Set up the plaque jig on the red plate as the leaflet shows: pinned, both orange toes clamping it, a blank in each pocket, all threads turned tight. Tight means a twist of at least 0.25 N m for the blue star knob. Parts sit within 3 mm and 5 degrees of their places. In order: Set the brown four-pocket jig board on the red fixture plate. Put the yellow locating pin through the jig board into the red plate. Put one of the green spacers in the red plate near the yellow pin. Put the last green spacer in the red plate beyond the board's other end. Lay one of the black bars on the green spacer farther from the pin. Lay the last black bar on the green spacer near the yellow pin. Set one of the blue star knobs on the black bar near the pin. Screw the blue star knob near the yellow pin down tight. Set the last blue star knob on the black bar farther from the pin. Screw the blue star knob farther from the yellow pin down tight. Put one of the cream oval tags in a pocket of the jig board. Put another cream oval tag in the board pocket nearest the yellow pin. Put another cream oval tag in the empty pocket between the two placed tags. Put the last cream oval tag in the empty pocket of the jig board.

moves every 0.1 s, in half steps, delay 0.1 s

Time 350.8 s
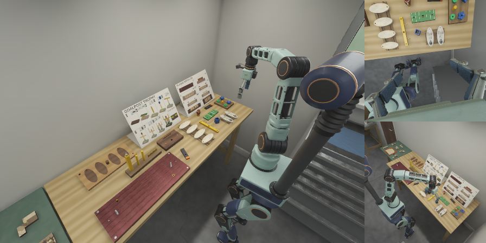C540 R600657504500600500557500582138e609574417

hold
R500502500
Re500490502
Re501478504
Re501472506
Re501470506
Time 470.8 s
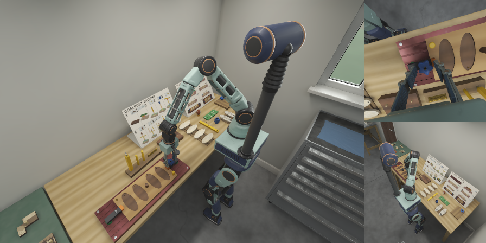C540 R477719407500600501441501419055e522585450

R500500500500394500500
R500500500500394500500e486526545
R502502500500394500500
R500502502500404500500
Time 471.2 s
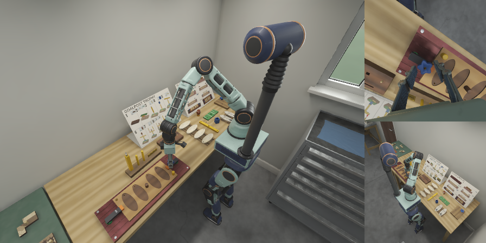C540 R478718407500600500518500402055e520590459

R500500500500442500500
hold
hold
R500500500500500500460
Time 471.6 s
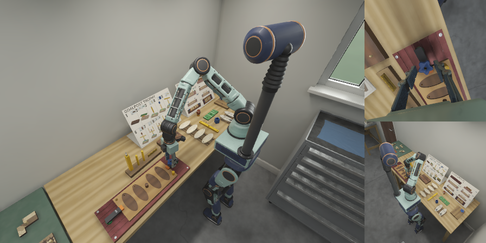C540 R477718407499600500560500420055e518593464

R500500500500500500460
R500500500500500500460
R500500500500500500460
R500500500500500500490
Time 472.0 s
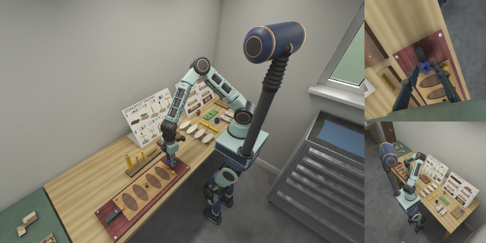C540 R478718407499600500560500420043e518593464

R500500500500500500490
R500500500500510500490
R500500500500550500500
R500500500500590500500
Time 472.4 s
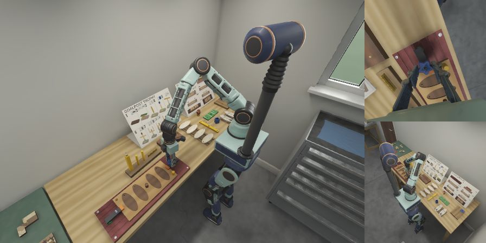C540 R478718407499600500557500418042e518593464

R500500500500604500500
R500500500500606500500
R500500500500608500500
R500500500498608500500
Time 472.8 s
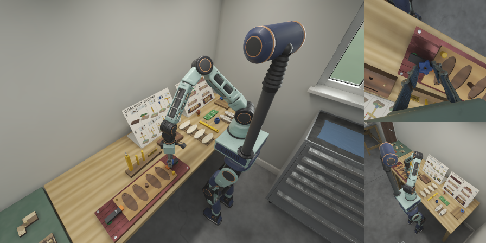C540 R477718407500600501488501401042e520588456

R500500500498606502500
R500500498500606502500
R500500498500606502500
R500500498500606502500
